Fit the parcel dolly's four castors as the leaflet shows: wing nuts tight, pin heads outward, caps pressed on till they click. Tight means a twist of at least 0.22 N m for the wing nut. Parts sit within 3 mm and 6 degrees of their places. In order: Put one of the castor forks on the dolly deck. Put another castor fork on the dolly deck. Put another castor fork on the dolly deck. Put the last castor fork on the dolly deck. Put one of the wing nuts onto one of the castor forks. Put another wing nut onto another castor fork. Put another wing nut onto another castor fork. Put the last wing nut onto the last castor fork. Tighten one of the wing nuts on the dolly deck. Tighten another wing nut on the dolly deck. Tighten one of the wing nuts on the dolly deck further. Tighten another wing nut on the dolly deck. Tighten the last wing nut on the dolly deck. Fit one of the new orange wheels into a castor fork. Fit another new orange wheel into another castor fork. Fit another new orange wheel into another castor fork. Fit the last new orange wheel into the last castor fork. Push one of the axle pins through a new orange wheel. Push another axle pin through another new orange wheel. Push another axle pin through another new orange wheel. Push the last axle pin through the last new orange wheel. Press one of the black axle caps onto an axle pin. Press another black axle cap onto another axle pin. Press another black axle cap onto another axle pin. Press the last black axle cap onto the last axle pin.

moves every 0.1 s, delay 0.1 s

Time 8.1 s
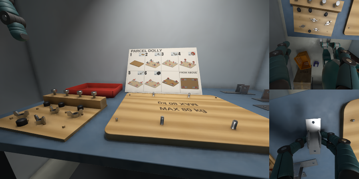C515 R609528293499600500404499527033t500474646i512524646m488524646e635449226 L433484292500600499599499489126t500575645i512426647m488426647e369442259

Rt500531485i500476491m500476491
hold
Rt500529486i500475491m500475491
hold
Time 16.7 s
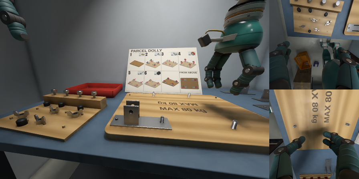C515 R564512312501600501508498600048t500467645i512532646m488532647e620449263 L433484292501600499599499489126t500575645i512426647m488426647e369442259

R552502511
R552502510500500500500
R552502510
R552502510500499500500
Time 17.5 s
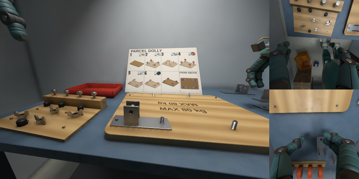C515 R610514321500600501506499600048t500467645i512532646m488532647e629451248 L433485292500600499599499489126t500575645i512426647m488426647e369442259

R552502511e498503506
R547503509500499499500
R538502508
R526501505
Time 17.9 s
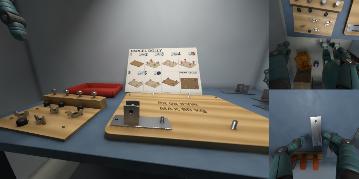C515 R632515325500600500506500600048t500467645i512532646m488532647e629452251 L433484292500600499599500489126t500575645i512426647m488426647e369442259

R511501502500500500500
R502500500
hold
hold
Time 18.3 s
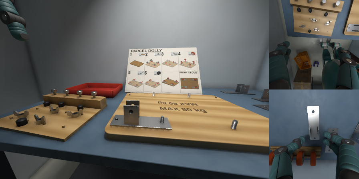C515 R639515326499600500505500600048t500467645i512532646m488532647e628454253 L433484292500600499599500489126t500575645i512426647m488426647e369442259

hold
R501509501
R501519501
R500524501
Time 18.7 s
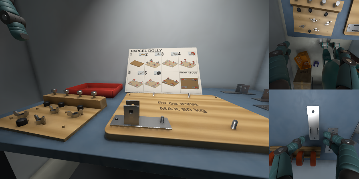C515 R639517327500600500506500600048t500467645i512532646m488532647e628454253 L433484292500600499599499489126t500575645i512426647m488426647e369442259

R500523501
R500518501
R500513500
R500506500
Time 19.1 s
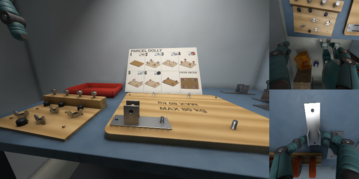C515 R639526327500600500506500600048t500467645i512532646m488532647e628458254 L433484292500600499599499489126t500575645i512426647m488426647e369442259

hold
hold
Rt500503500i500496500m500496500
Rt500504500m500495500
Ri500495500m500495500
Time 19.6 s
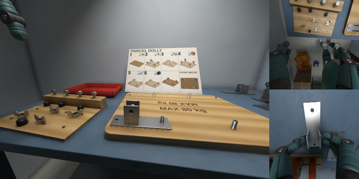C515 R639528327500600500506500600045t500468645i512531646m488531647e628458254 L433484292500600499599499489126t500575645i512426647m488426647e369442259

Rt500504500i500495500m500495500
Rt500504500i500496500m500495500
Rt500504500i500496500m500495500
Rt500504500i500496500m500495500
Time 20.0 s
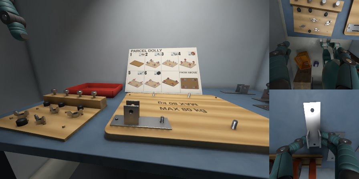C515 R639528327500600500506500600035t500473645i512526646m488525647e628458254 L433484292500600499599499489126t500575645i512426647m488426647e369442259

Rt500504500i500496500m500495500
Rt500499500i500496500m500500499
Rt500505498i500496499m500495498
Rt500518494i500488496m500486495
Rt500529488i500480492m500478492
Rt500531486i500477491m500476491
Rm500475491
Ri500477491
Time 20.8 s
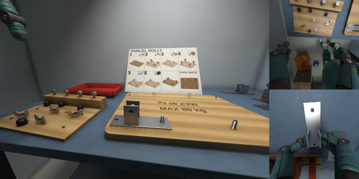C515 R639528327500600500506500600028t500477645i512522646m488522646e628458254 L433484292500600499599500489126t500575645i512426647m488426647e369442259

hold
Rm500475490
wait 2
R491488496
R480477492
R466477487
R455484483500501500500
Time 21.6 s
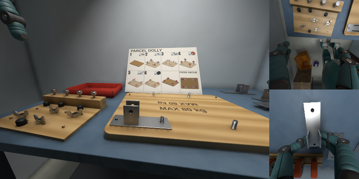C515 R635523325500600500506500600028t500477645i512522646m488522646e629456251 L433484292500600499599500489126t500575645i512426647m488426647e369442259

R451490480e504488485
R450492480e502488489
R450494480499501501500
R450495480499502501500
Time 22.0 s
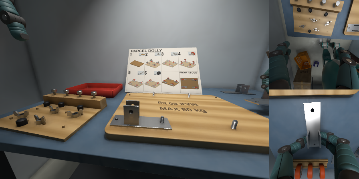C515 R615518317501600501506499600028t500477645i512522646m488522646e631451244 L433484292500600499599500489126t500575645i512426647m488426647e369442259

R450495481
R450495481500501501500
R450496480
R451497481
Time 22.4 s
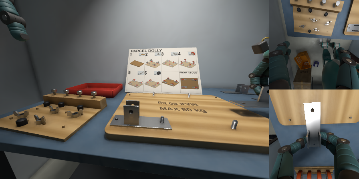C515 R593516308501600500509500600028t500477645i512522646m488522646e631449244 L433484292500600499599500489126t500575645i512426647m488426647e369442259

R459498484499501501500
R468498488e494497512
R482499493
R495499498500500500500
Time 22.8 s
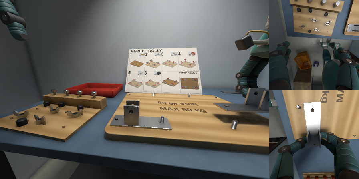C515 R575515301500600500510500600028t500477645i512522646m488522646e628449250 L433484292500600499599500489126t500575645i512426647m488426647e369442259

hold
hold
R500499500
hold
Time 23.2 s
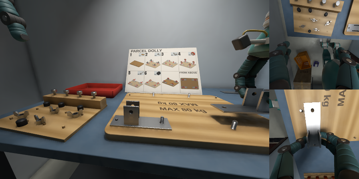C515 R573515300500600500510500600028t500477645i512522646m488522646e628449250 L433485292500600499599500489126t500575645i512426647m488426647e369442259

hold
R498501490501500501500
R497502480501500502500
R497503478
R497504482501500501500
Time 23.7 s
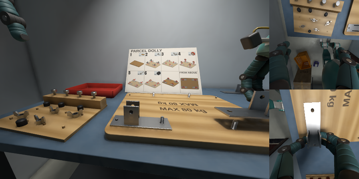C515 R573516295499600501510499600028t500477645i512522646m488522646e629448247 L433485292500600499599499489126t500575645i512426647m488426647e369442259

R498503490
hold
hold
R500503500
R500506500
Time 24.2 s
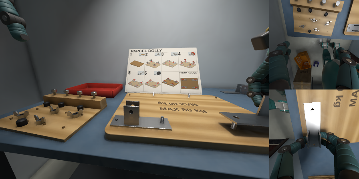C515 R572517291498600502510498600028t500477645i512522646m488522646e631448244 L433485292500600499599499489126t500575645i512426647m488426647e369442259

R500508500
R500509500
R499511500
R498511500
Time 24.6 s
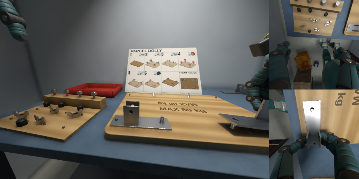C515 R572520291498600502510498600028t500477644i512522646m488522646e631450244 L433485292500600499599500489126t500575645i512426647m488426647e369442259

R500506500
hold
hold
R500502500t500515494i500487496m500487496
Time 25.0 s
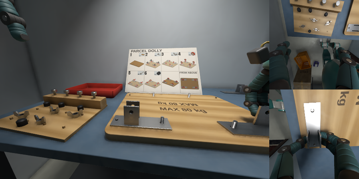C515 R572523291498600502510498600028t500477644i512522646m488522646e631451245 L433485292500600499599499489126t500575645i512426647m488426647e369442259

Rt500499500i500499500m500499500
Rt500499500i500501500m500501500
Rt500498500i500503500m500503500
Rt500497500i500504500m500504500
Rt500493500i500508500m500509500
Rt500493500
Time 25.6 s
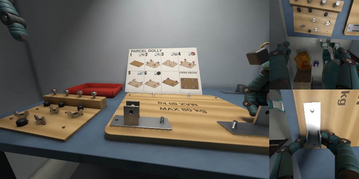C515 R572524291498600502510499600034t500473645i512525646m488525646e631451245 L433485292500600499599499489126t500575645i512426647m488426647e369442259

Rt500495501
Ri500503500
hold
hold
hold
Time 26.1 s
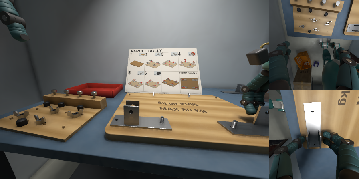C515 R572524291498600502510499600049t500466646i512532646m488533647e631451245 L433485292500600499599499489126t500575645i512426647m488426647e369442259

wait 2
R500494500
R500484500
R500477500
R500474500
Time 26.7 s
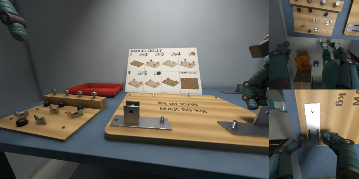C515 R572519291498600502510498600049t500466646i512532646m488533647e631450244 L433485292500600499599500489126t500575645i512426647m488426647e369442259

R500474500
R500474500
R500480500
R500491500
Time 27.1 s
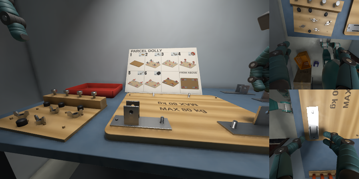C515 R572508291498600502510498600049t500466646i512532646m488533647e631446243 L433485292500600499599499489126t500575645i512426647m488426647e369442259

R500498500
hold
hold
B504500500
B515500500
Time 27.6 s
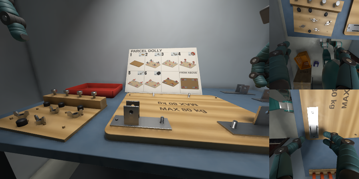C515 R572507291498600502510498600049t500466646i512532646m488533647e631446242 L433485292500600499599499489126t500575645i512426647m488426647e369442259

B531500501
R500502504499500500500 B545500501
B553499501
B554499500
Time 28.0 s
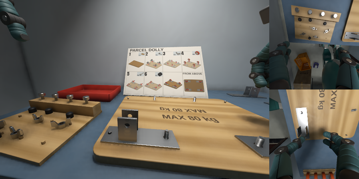C515 R572507291498600502510499600049t500466646i512532646m488533647e630446240 L433485292500600500599499489126t500575645i512426647m488426647e369442256

B550500501
B542500501
B528500500
B512500500
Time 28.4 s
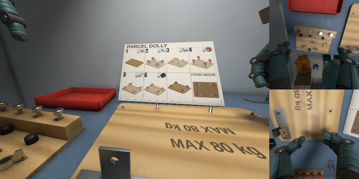C515 R572507291498600501510499600049t500466646i512532646m488533647e630446240 L433485292500600499599499489126t500575645i512426647m488426647e369442256

hold
hold
hold
hold
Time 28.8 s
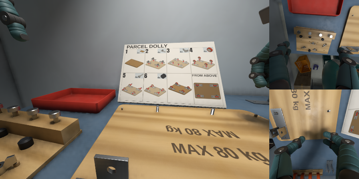C515 R572507291498600502510499600049t500466646i512532646m488533647e631446243 L433484291500600500599499489126t500575645i512426647m488426647e369442259

hold
hold
hold
R518500512499501498500t500502500i500499500m500499500
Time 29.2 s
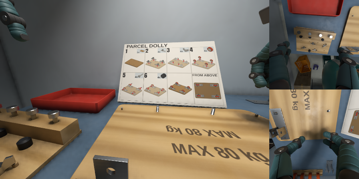C515 R572507291498600501510499600049t500466646i512532646m488533647e631446243 L433485292500600499599500489126t500575645i512426647m488426647e369442259

R537501524499502496500t500506499i500496500m500496500
R546502528499503495500t500501500i500499500m500499500
R547502528499503494500
R547502529499502494500
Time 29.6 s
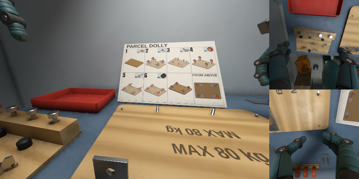C515 R588507301504600500513500599044t500469645i512530646m488531647e631447242 L433485292500600499599499489126t500575645i512426647m488426647e369442259

R547502529499502494500
R546502529499503494500
R546502529499503494500e495502513
R547503529499502494500
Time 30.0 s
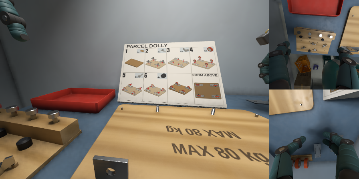C515 R608508314512599497517501599046t500468646i512531646m488531647e630449246 L433485292500600499599500489126t500575645i512426647m488426647e369442259

R546503530500502493500
R546505529500502493500
R546506529500502494500
R546507529500502494500
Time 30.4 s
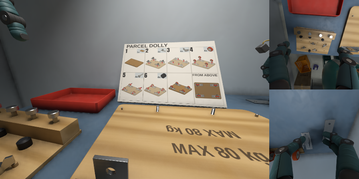C515 R629510326520598495520501598046t500468646i512531646m488531647e627451254 L433484292500600499599500489126t500575645i512426647m488426647e369442259

R543508529500502494500
R535510523500502494500
R524511516500502495500
R512507509
